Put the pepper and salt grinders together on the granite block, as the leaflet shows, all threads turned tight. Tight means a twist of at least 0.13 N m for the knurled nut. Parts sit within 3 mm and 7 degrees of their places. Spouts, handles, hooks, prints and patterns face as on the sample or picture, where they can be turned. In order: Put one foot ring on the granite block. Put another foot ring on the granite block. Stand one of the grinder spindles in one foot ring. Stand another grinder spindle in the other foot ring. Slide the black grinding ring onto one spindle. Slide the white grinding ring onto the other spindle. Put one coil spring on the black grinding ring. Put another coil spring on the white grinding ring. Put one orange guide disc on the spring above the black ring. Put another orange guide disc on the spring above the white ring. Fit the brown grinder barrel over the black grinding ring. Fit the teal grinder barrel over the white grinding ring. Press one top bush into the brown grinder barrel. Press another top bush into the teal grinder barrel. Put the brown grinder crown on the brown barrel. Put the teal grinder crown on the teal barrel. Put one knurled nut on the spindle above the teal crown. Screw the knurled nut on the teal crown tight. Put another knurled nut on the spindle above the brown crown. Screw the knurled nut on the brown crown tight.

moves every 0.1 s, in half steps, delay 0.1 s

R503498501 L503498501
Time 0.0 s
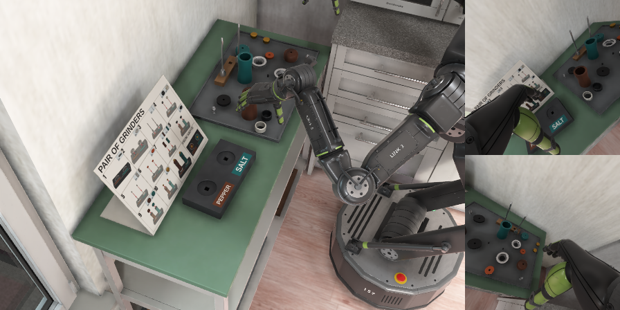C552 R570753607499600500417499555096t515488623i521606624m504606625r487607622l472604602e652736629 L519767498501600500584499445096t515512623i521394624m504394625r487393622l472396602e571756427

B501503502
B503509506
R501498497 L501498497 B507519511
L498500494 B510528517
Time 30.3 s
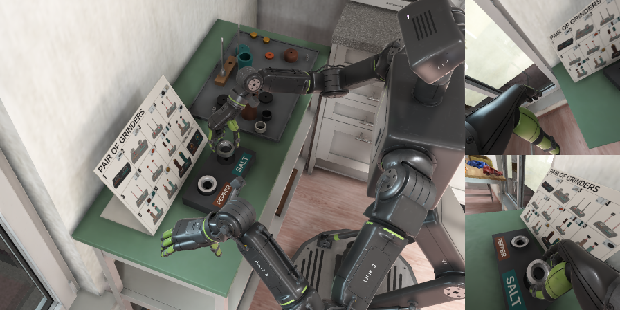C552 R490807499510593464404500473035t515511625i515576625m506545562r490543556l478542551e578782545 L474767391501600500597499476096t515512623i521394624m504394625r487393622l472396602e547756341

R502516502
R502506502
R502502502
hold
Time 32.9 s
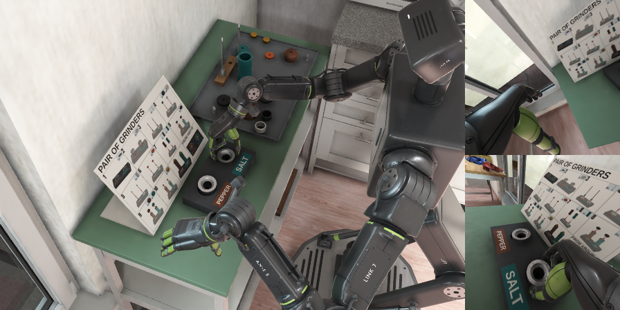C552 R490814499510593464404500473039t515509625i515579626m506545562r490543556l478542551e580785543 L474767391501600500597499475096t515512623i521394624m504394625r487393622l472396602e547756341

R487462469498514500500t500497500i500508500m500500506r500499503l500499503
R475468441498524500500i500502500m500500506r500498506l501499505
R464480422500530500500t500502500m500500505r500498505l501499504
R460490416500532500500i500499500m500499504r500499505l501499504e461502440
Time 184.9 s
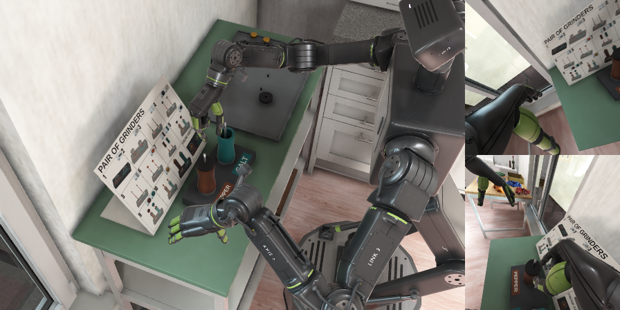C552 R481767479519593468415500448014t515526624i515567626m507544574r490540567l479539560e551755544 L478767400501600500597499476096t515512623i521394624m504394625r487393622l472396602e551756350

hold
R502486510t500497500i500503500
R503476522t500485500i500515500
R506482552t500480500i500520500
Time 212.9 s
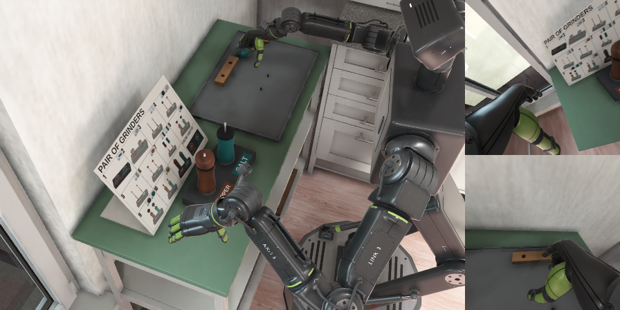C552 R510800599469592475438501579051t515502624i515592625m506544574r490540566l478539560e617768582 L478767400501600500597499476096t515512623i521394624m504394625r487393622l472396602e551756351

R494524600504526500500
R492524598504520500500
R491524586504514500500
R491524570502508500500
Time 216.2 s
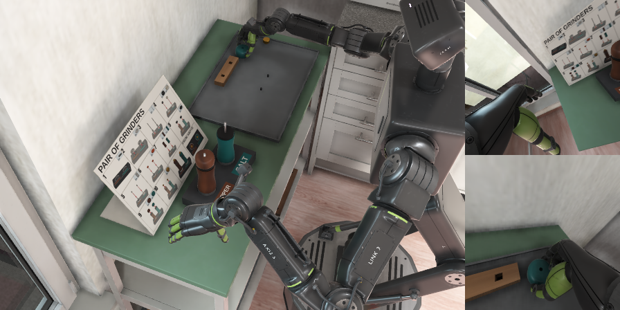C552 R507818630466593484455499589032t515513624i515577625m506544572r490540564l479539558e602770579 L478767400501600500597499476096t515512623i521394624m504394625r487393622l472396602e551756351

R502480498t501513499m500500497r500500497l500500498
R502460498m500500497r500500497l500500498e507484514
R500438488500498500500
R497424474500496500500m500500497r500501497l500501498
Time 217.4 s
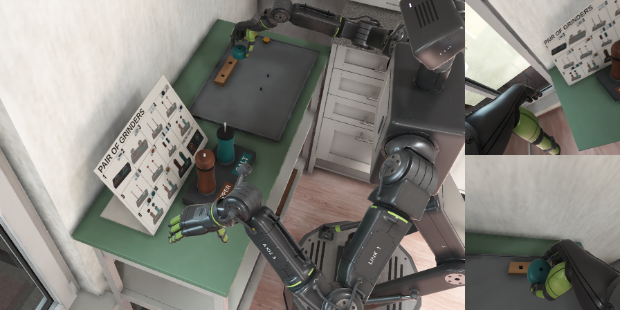C552 R503794599474593473427499568032t515513625i515577625m506545563r490542556l478542551e608766583 L478767400501600500597499476096t515512623i521394624m504394625r487393622l472396602e551756351

R487472412498464500500
R487470412498464500500
R489470412500462500500
R489472414500462500500
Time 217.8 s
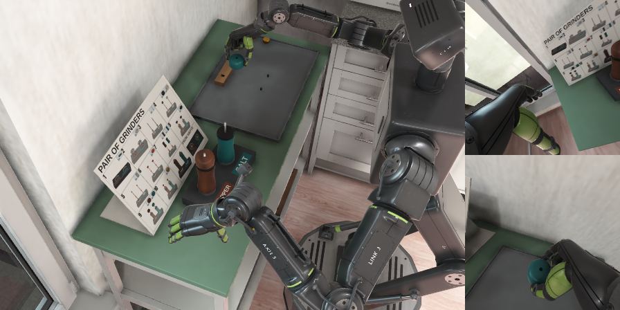C552 R500788580483593467411499546032t515513625i515577625m506545563r490543556l478542551e604766582 L478767400501600500597499476096t515512623i521394624m504394625r487393622l472396602e551756351

R489472412498464500500
R489472412498464500500
R489472412500464500500
R489472414500464500500
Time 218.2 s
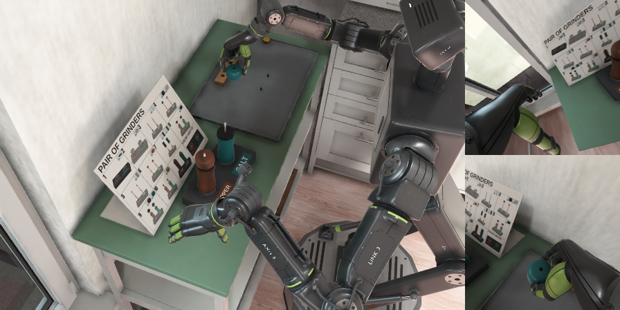C552 R497782560493593463402500519032t515513625i515577625m506545563r490543556l478542551e596766580 L478767400501600500597499476096t515512623i521394624m504394625r487393622l472396602e551756351

R489470412498464500500
R491470412498464500500
R491472412500464500500
R491472414500464500500
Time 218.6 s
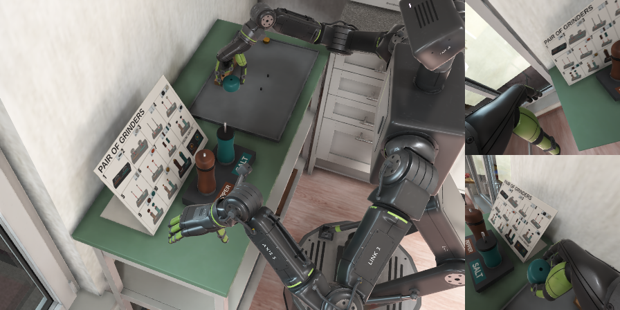C552 R495776541503593463400500491032t515513625i515577625m506545563r490543556l478542551e584765575 L478767400501600500597499476096t515512623i521394624m504394625r487393622l472396602e551756350

R491472414498464500500
R491472414498466500500
R491472418500470500500
R493474422500472502500
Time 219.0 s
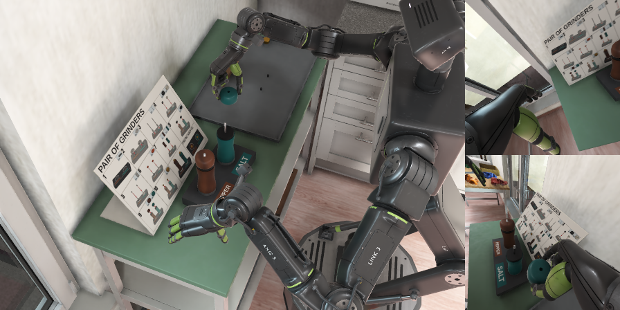C552 R492771521514593465407500464032t515513625i515577625m506545563r490543556l478542551e572763568 L478767400501600500597499476096t515512623i521394624m504394625r487393622l472396602e551756350

R493478430500480502500
R496480438498488500500
R496488448498492500500
R496494458
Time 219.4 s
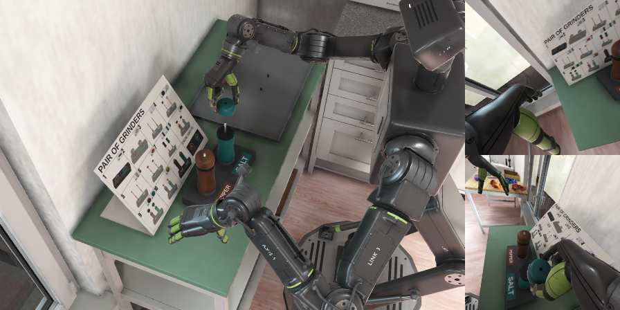C552 R491766505519593467414500450032t515513625i515577625m506545563r490543556l478542551e562760560 L478767400501600500597499476096t515512623i521394624m504394625r487393622l472396602e551756350

R499502474500498500500
R502508488
R502508496
Rt502513498
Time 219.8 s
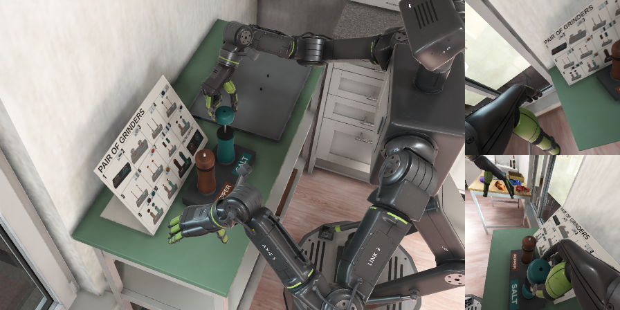C552 R490767498520593468415500447032t515513625i515577625m506545563r490543556l478542551e560760556 L478767400501600500597499476096t515512623i521394624m504394625r487393622l472396602e551756350

hold
R504498500
hold
R502498502
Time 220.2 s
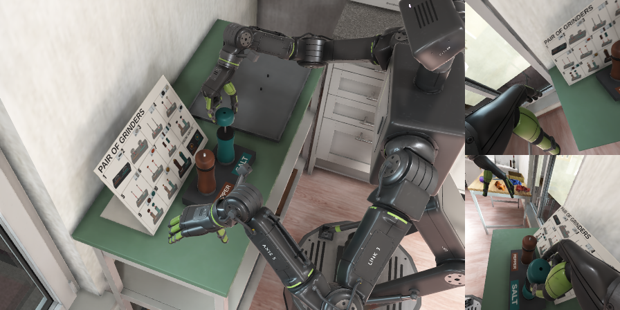C552 R490768498520593468415500448032t516514624i515577625m506545563r490543556l478542551e560761556 L478767400501600500597499476096t515512623i521394624m504394625r487393622l472396602e551756350

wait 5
R504498504
hold
hold
R502498502
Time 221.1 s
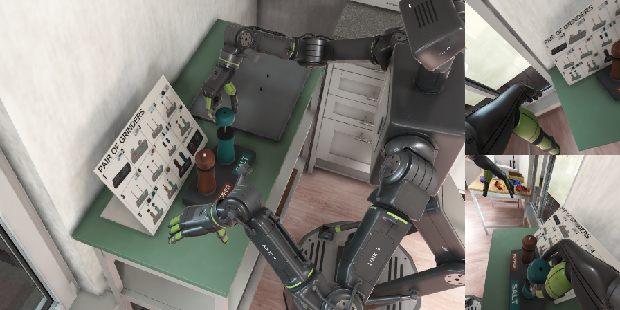C552 R490768498520593468415500448032t516514624i515577625m506545563r490543556l478542551e560761556 L478767400501600500597499476096t515512623i521394624m504394625r487393622l472396602e551756350

hold
R502504502t500512499
R502514502
R502528504500500502500
R502540504
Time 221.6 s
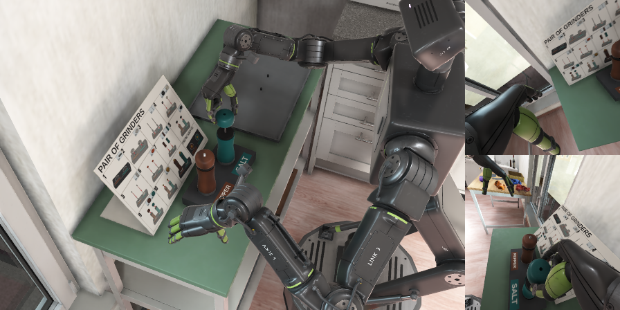C552 R490770498520593468415500448032t516513624i515577625m506545563r490543556l478542551e560762556 L478767400501600500597499476096t515512623i521394624m504394625r487393622l472396602e551756350

R504544502
R502540502
R502530502
hold
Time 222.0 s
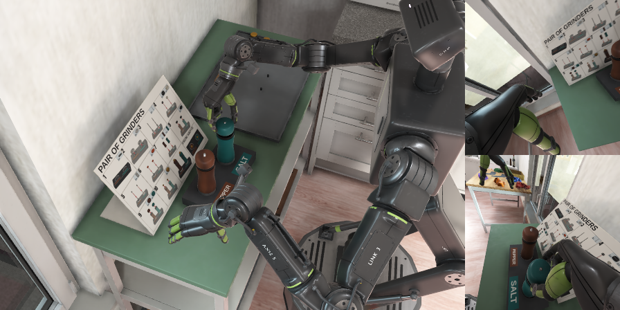C552 R490780499519593468415499448032t516513624i515577625m506545563r490543556l478542551e563766556 L478767400501600500597499476096t515512623i521394624m504394625r487393622l472396602e551756350

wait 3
Rt500510499i501491499
R504494502t500503500i500497500
R504476500t500499500i500501500
R502460500t500497500i500503500
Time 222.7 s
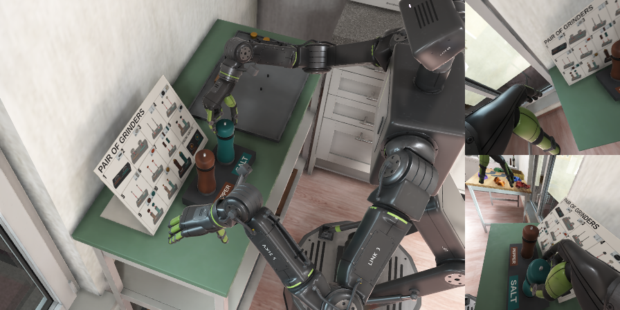C552 R490780499519593468415499448033t516513624i515577625m506545563r490543556l478542551e564767556 L478767400501600500597499476096t515512623i521394624m504394625r487393622l472396602e551756350

R502454500t500495500i500505500
R502458502t500493500i500509500m500499505r500498504l500499501
R502474502t500496500i500507500m500498507r500499504l501498505
Rt500499500i500503500m500499507r500498507l500499504
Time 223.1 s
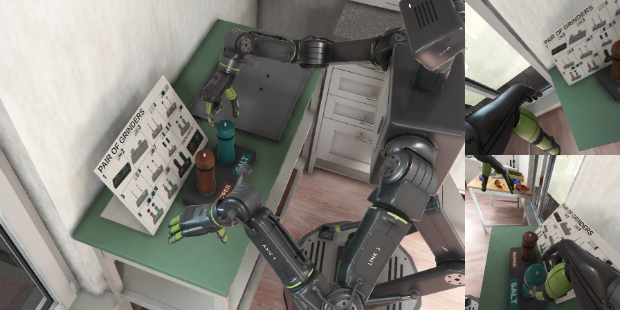C552 R490772499519593468415499448041t515508624i515583625m506544564r490542557l478541551e561763556 L478767400501600500597499476096t515512623i521394624m504394625r487393622l472396602e551756350

Rm500500506r500500504l500499502
Rr500501503l500500502
Rr500500502
Rt500498500i501503500m500500505r500499501
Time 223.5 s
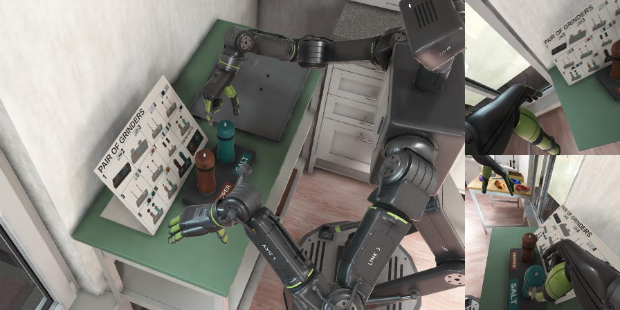C552 R490771499519593468415499448043t515506624i515586625m506543573r490541563l478540556e561762556 L478767400501600500597499476096t515512623i521394624m504394625r487393622l472396602e551756350

Rt500493501i504510501m499505523l500500502
Rt500486500i506515500m498527544r500499501
Rt500485498i506514498m499552543r500500502
Rt500489498i505508498m500554525r500500502l501500501
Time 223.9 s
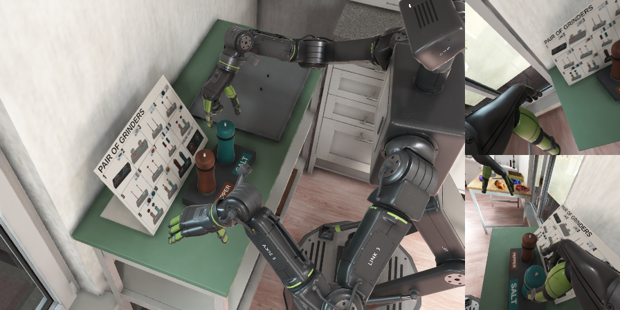C552 R490771499519593468415499448060t515498625i519598626m505550601r490540564l478540558e561762556 L478767400501600500597499476096t515512623i521394624m504394625r487393622l472396602e551756350

Rm502533506
Rm502516500
Rl500499501
hold
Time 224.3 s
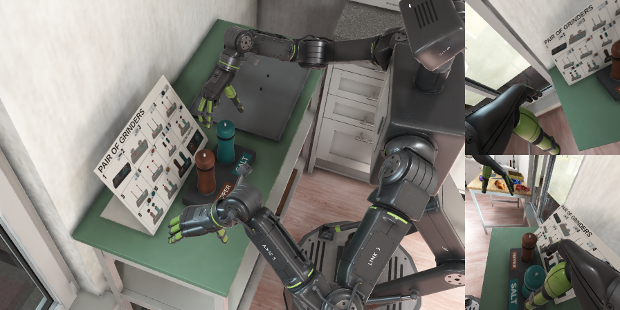C552 R490771499519593468415499448096t515488623i523603625m506603625r490540566l479540559e561762556 L478767400501600500597499476096t515512623i521394624m504394625r487393622l472396602e551756350

R504496502t500507501i500498500m500497499
R504484506t500517501i500489500m500488499
R505470514t500516501m500488500
R510474542502504500500t500513500i500493498m500487500
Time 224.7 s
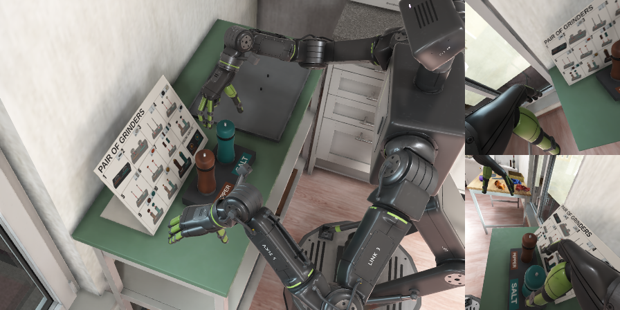C552 R490770499519593468415499448088t515496624i523598627m506601625r490540566l478539560e561762556 L478767400501600500597499476096t515512623i521394624m504394625r487393622l472396602e551756350

R515490574502508500500t499514500i500491499m500487500
R517508593504516498500t499514500i500488500m500488500
R520522601506524498500t500506500i500487500m500488500
R522528603508530498500t500503500i500490500m500490500
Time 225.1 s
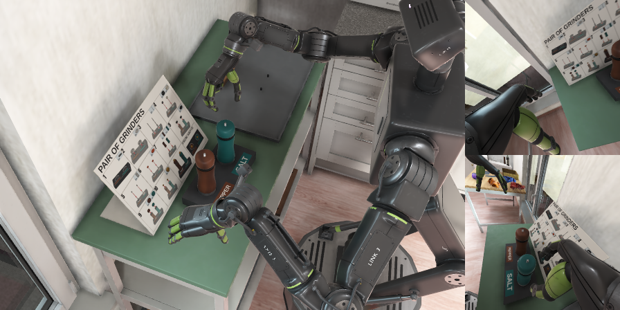C552 R492767513517593468411501454054t515515624i523584625m506584625r490540566l478539560e566761564 L478767400501600500597499476096t515512623i521394624m504394625r487393622l472396602e551756350

R520528603510534498500t500502500i500495500m500495500
R520528603510534498500i500497500m500497500
R520530601510534498500t500499500i501500500m500500501
R520530601510536498500t501505500i500497500m500497500r500500499l501501499e555494538
